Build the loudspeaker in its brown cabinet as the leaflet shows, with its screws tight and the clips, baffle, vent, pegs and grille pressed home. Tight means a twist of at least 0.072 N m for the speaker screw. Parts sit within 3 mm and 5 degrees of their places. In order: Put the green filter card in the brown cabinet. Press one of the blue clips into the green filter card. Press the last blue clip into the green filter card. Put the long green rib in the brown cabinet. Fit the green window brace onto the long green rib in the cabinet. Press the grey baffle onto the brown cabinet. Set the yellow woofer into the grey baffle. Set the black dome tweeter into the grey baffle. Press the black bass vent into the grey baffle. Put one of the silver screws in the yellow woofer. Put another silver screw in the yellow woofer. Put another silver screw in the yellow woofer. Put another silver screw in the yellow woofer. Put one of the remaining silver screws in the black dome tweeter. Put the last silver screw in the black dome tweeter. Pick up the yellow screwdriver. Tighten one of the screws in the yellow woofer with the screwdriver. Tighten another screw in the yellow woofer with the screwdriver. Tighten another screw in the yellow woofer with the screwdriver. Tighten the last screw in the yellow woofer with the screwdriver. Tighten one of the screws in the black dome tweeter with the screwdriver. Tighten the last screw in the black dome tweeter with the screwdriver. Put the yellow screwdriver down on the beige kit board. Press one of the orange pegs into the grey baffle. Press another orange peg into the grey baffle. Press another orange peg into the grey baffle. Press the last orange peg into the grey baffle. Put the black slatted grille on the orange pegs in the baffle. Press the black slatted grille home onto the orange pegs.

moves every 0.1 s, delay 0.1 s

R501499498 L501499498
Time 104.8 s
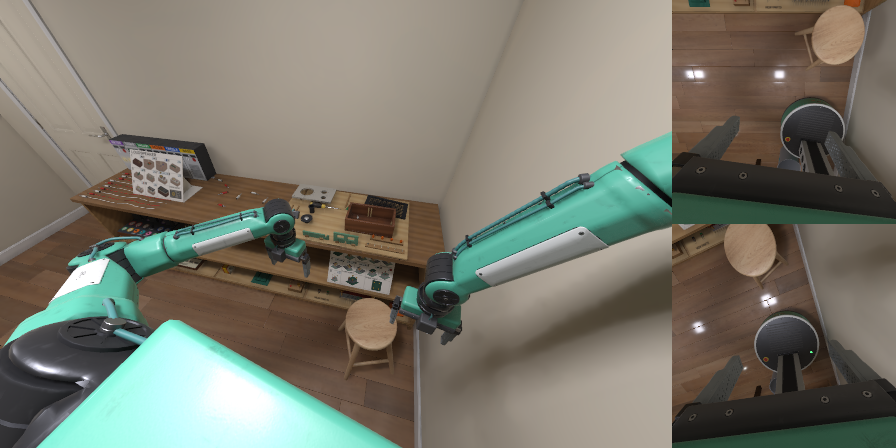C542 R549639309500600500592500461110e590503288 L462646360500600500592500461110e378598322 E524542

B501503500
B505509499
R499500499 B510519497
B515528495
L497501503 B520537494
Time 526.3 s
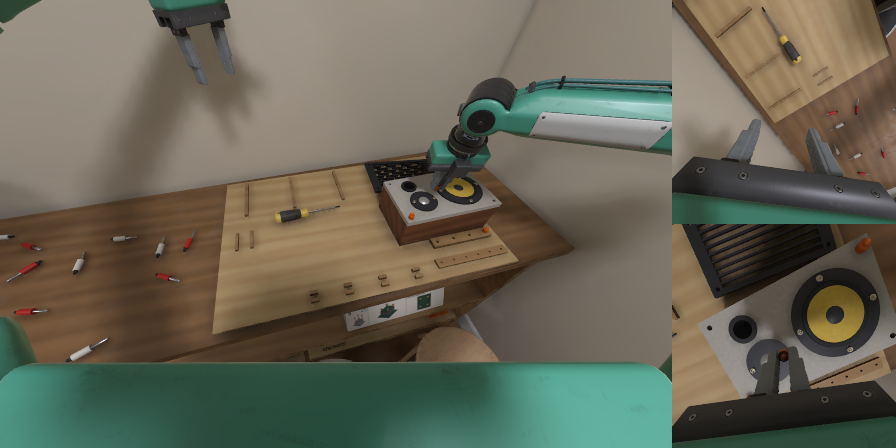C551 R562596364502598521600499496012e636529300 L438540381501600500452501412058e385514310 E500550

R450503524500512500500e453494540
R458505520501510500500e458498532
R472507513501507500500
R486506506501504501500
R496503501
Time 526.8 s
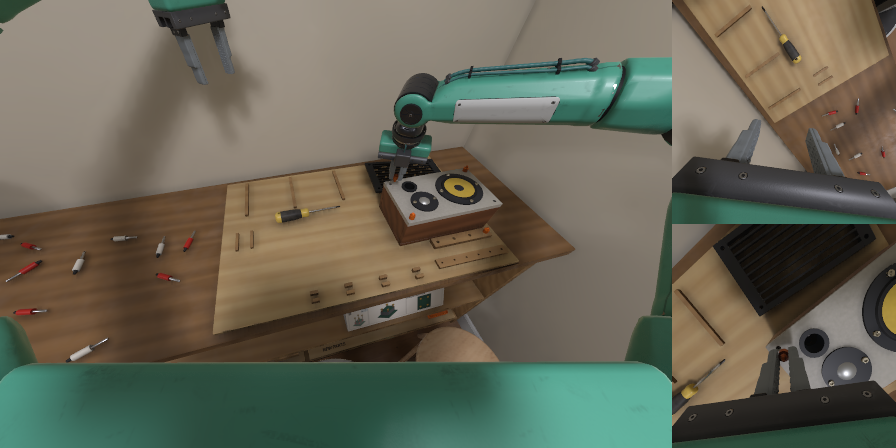C551 R540599375506598520597499476012e615526318 L438540381501600500452501412058e385514310 E500550

hold
hold
hold
R500505499
R501510499500500499500
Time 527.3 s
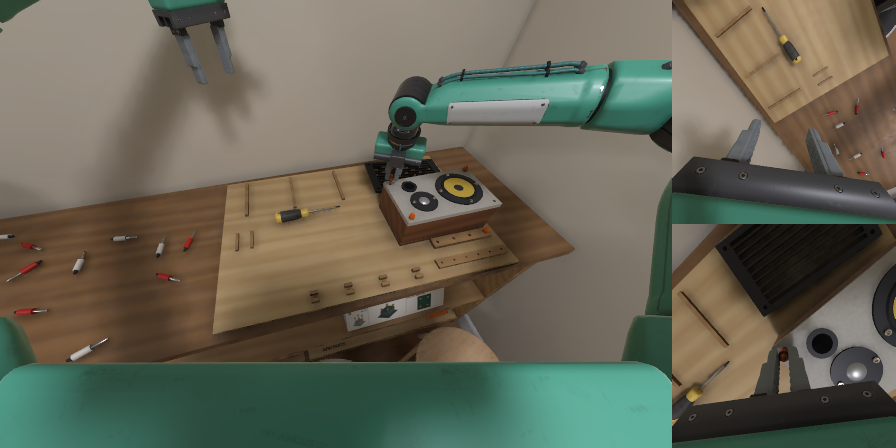C551 R538600376505598521597500475012e614526319 L438540381501600500452501412058e385514310 E500550

R501508499
hold
hold
R500505499
R500510499
R500514499
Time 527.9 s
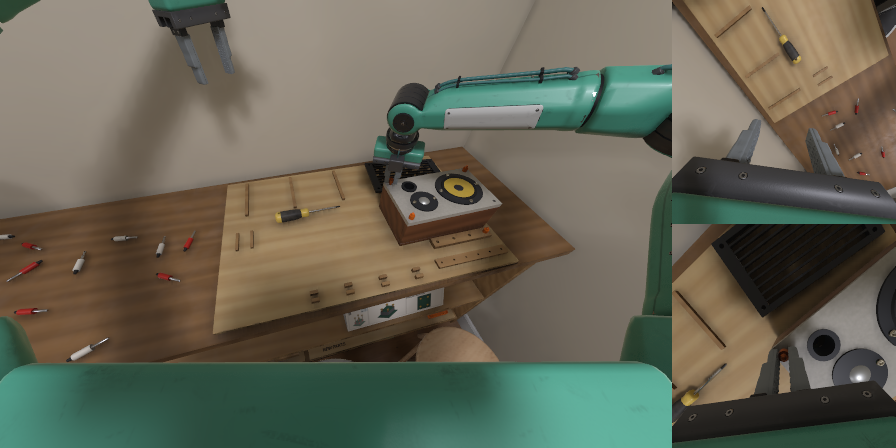C551 R538603376506598521597499475012e613528320 L438540381501600500452501412058e385514310 E500550

R500516499
R501516499
hold
R500508499
R500504499
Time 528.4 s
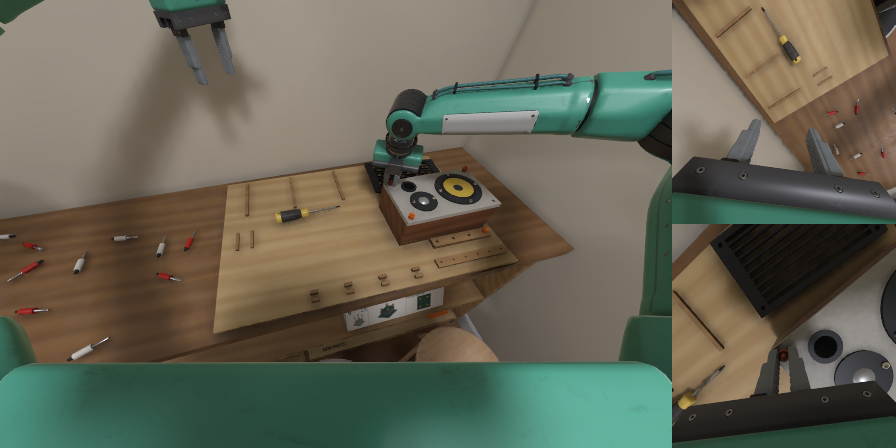C551 R538604377506597522597500475012e613529321 L438540381501600501452501412058e385514311 E500550

R500500499
R500497499
R500496499
hold
hold
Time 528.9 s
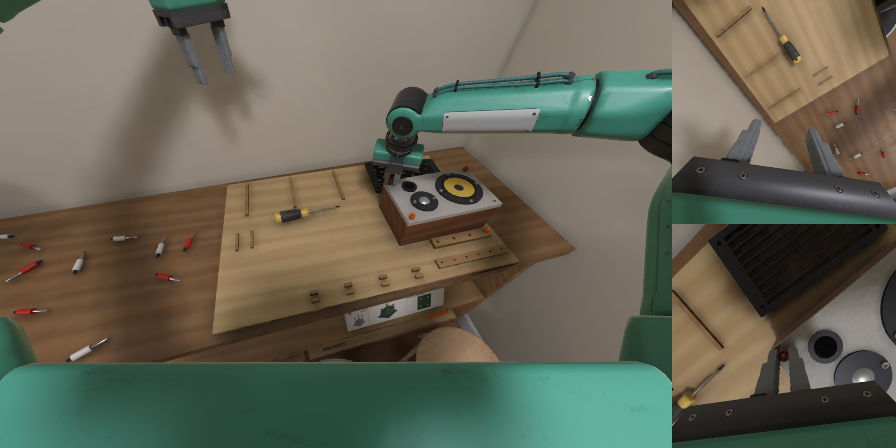C551 R538604376506598520597499475012e613529320 L438540381501600500452501412058e385514310 E500550

R500496499
hold
R500498499e498498501
R500500499500500500511e497499502
R500501499e497500502
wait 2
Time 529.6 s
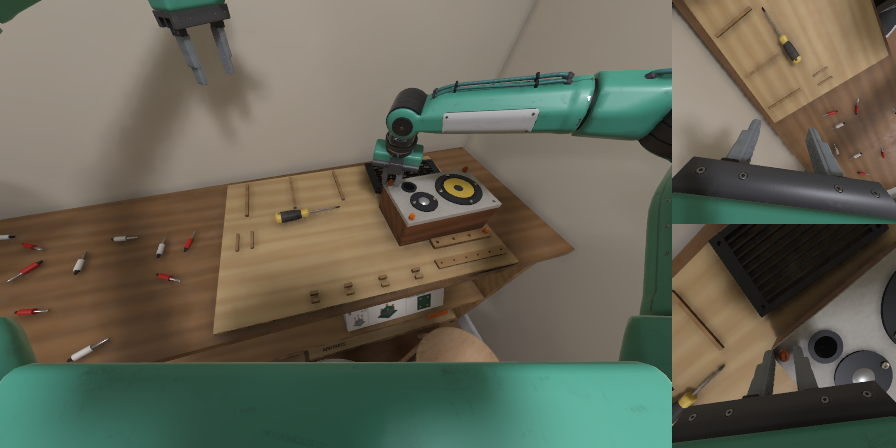C551 R538605376506598520597499475023e613528320 L438540381501600500452501412058e385514310 E500550

R501498499
R501491499
R502483498
R511480494500498500500
R523482490500495500505
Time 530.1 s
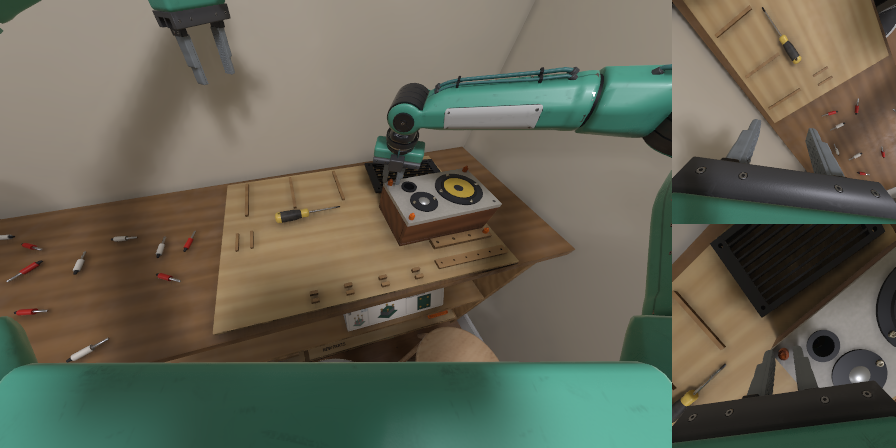C551 R539602376506598520597499475023e614527319 L438540381501600500452501412058e385514310 E500550

R537490486500492500500
R547498482500490500500e540506469
R552502480500490500500e543507463
R552502480500489500500
R551502480500489500500
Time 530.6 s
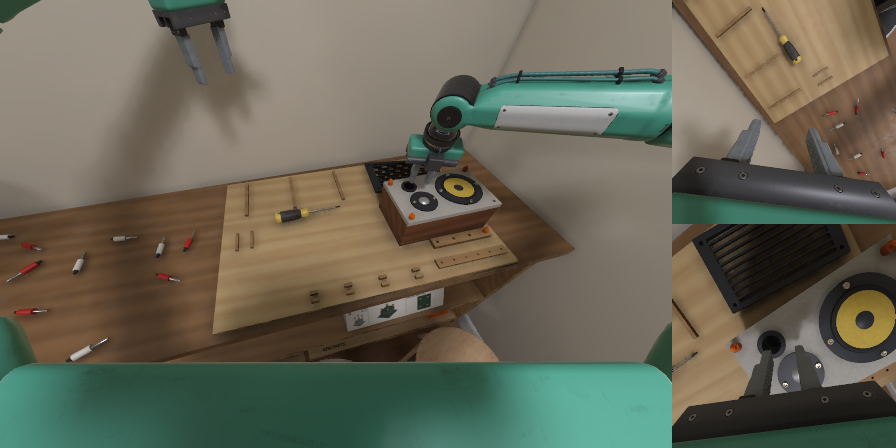C551 R558597369503598521599500489028e631528305 L438540381501600500452501412058e385514310 E500550

R551503480500489500500
R551502480500489500500e532515456
R551502480500489500500
R550502480500490499500
R550504480500490499500
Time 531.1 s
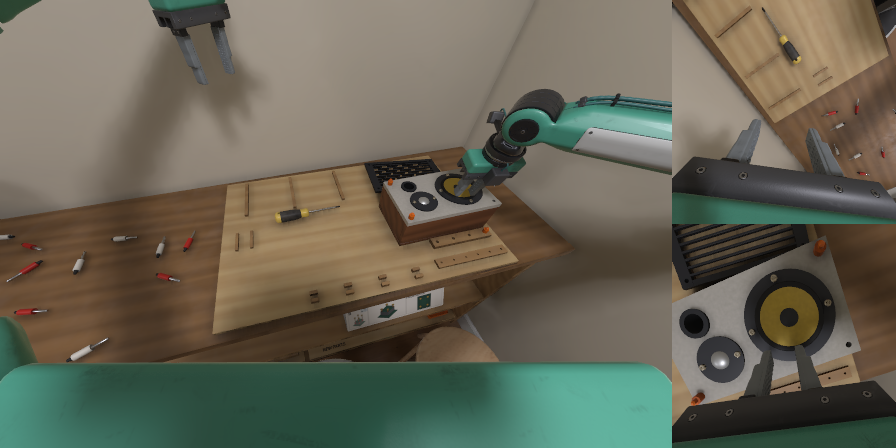C551 R585599359498598521600500509028e651537281 L438540381501600500452501412058e385514310 E500550

R546510482500490500500
R539518484500492500500
R524532490500495499500
R509542496e500506500
R500538499
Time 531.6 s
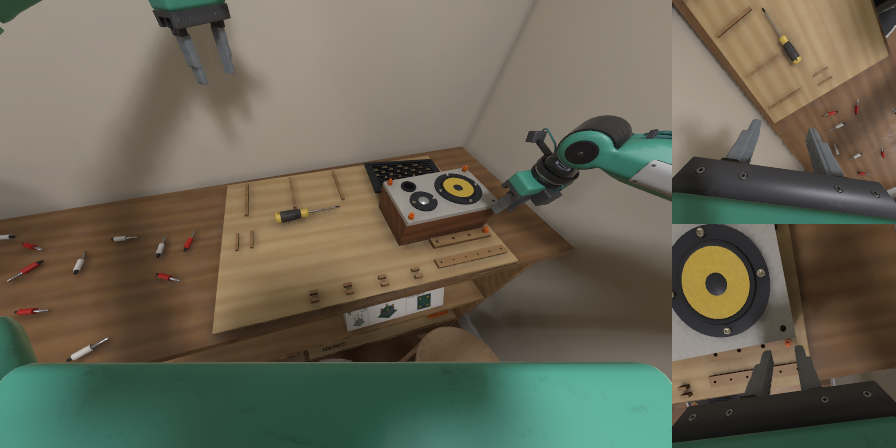C551 R605605352495598521597500524028e659548262 L438540381501600500452501412058e385514310 E500550

R498526499500500500500
R499513498
hold
hold
hold
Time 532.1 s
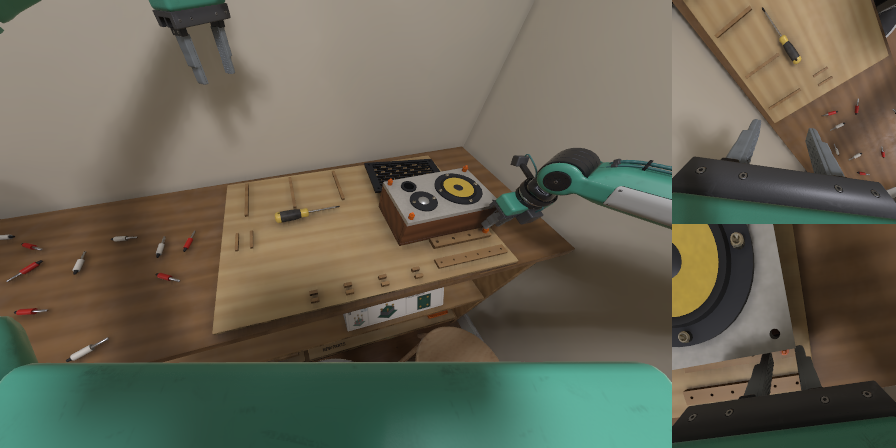C551 R606620351495598521597500525028e659549263 L438540381501600500452501412058e385514310 E500550

hold
hold
R499505499
R499512499
R499516499
R499514500
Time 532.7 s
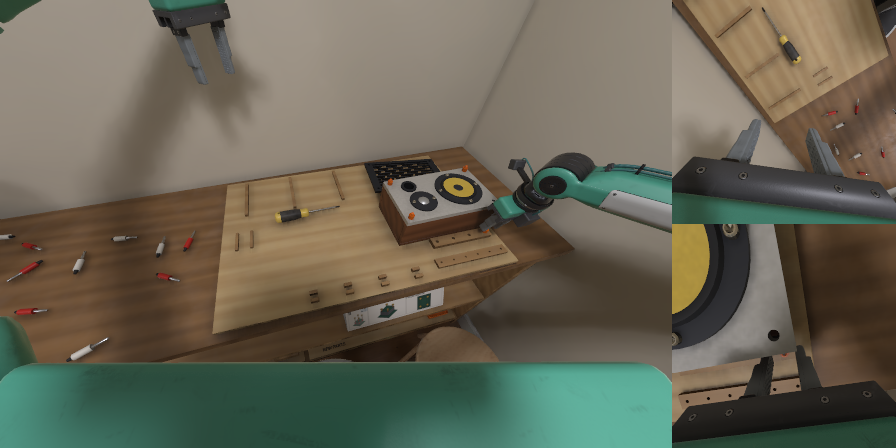C551 R606623351495598520597500525028e659549264 L438540381501600500452501412058e385514310 E500550

R499508499
R499502499
hold
hold
R500499499500500499472
hold
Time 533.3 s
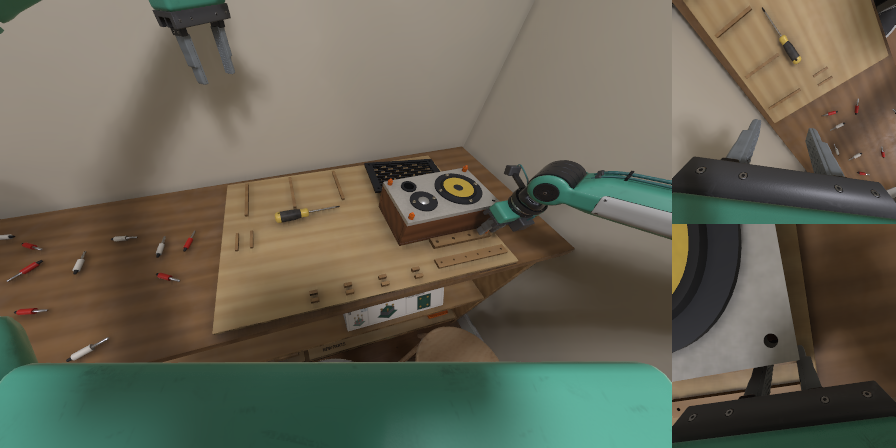C551 R606627351495598521597500525028e659550265 L438540381501600500452501412058e385514310 E500550

R499499500500500500500
hold
R499498499
hold
R499497499
R499491499
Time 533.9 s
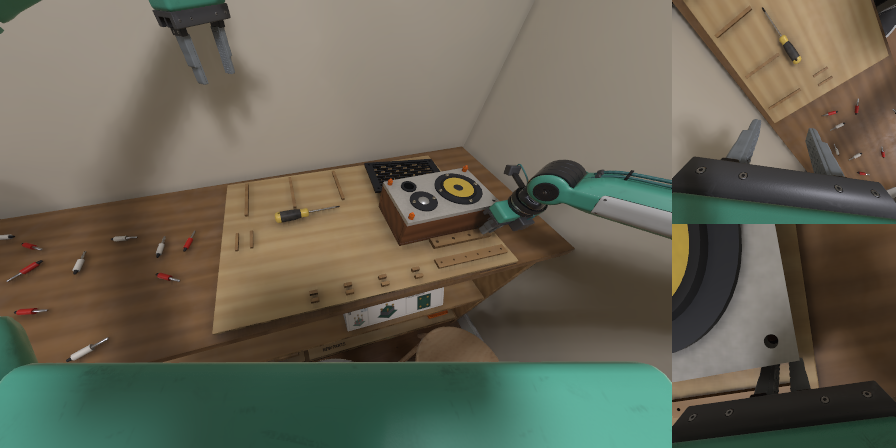C551 R606627351495598520597500525012e659550265 L438540381501600500452501412058e385514310 E500550

R499482499
R500469499
R500458499
R499451499e500489497
R499451501
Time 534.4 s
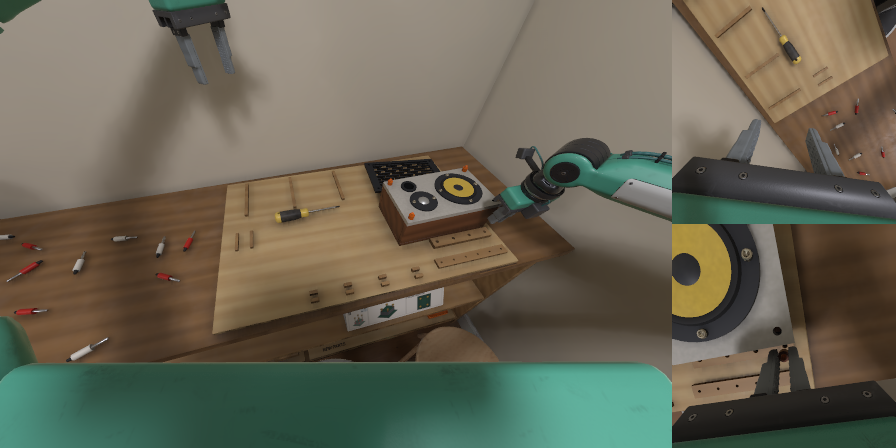C551 R606613351495598521597500525012e659549263 L438540381501600500452501412058e385514310 E500550

R497462511
R495476520500499500500
R495490521500498500500
R496500516
hold
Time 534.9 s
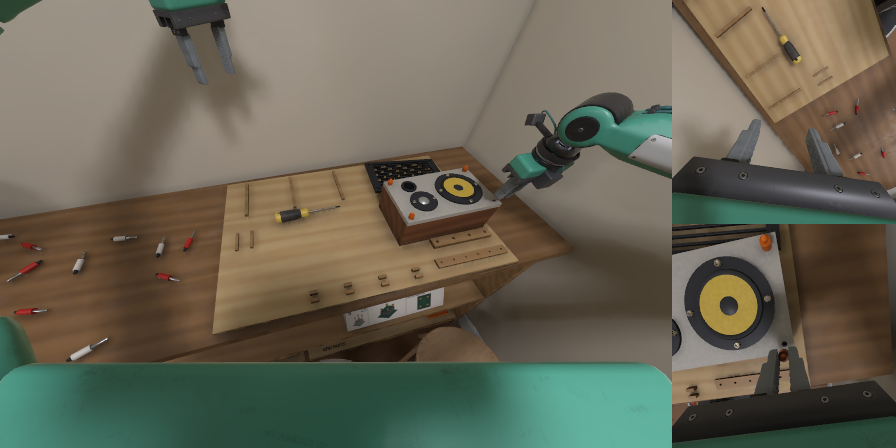C551 R605599358495598520596500527012e657543268 L438540381501600500452501412058e385514310 E500550

R499501501
hold
hold
R500504499
R500508499
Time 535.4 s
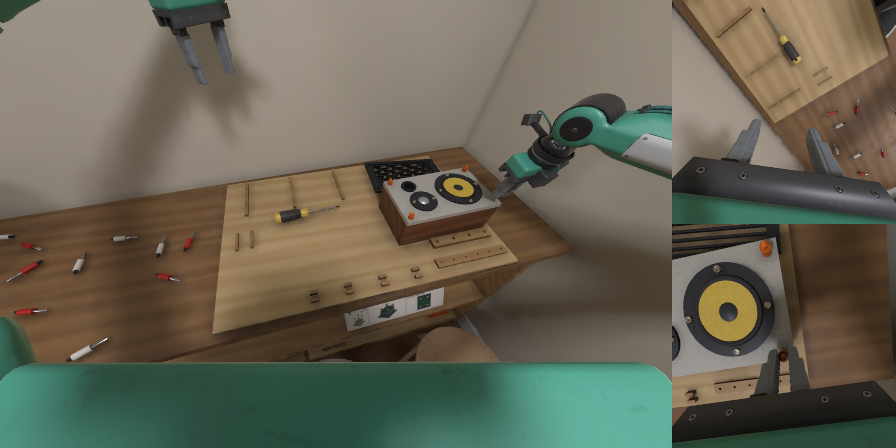C551 R605600360495598520596500527012e657543270 L438540381501600500452501412058e385514310 E500550

R499507499
R499502499
hold
hold
R500505499
R500510499
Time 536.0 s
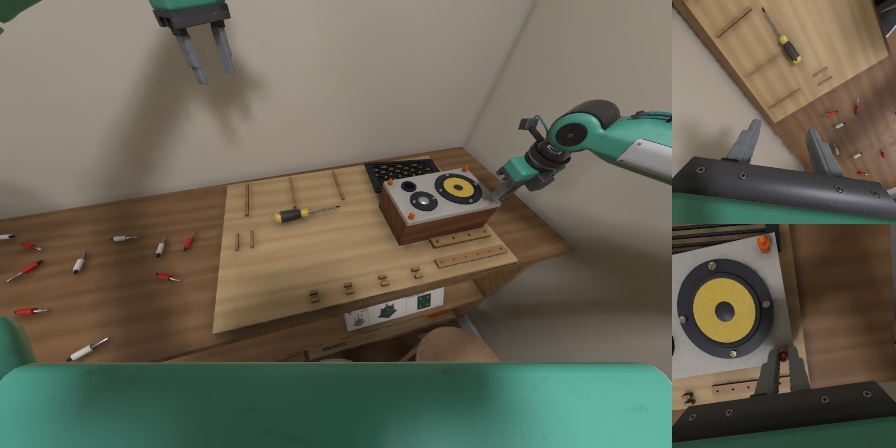C551 R605602360495598520596500527012e657543270 L438540381501600500452501412058e385514310 E500550

R500513499
R500515499
R500514499
hold
R500508499
R500504499
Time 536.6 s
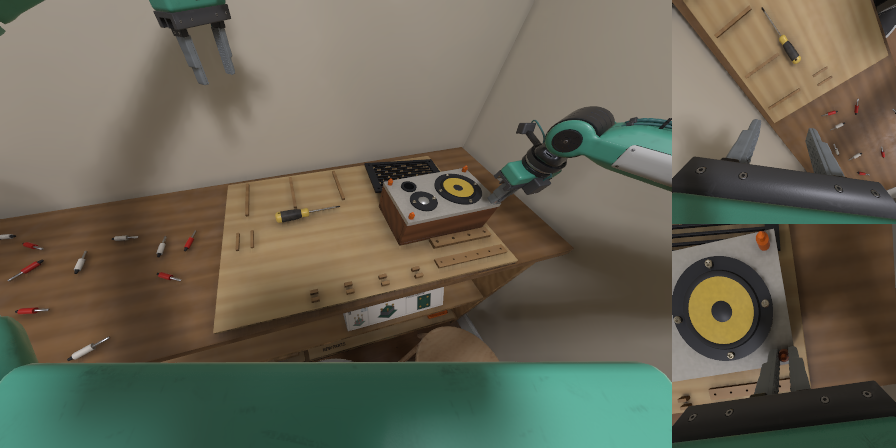C551 R605605360495597522596499527012e657544270 L438540381501600501452501412058e385514311 E500550

R500499499
R500496499
R499495499
hold
hold
